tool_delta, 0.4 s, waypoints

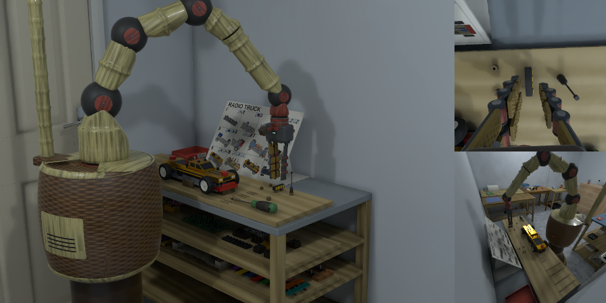R 175 611 2092, 0 100 -1, 69 -1 -72, 26. Camera 697, 0 25 97, 100 1 0

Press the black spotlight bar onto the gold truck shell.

R501500537501500500500
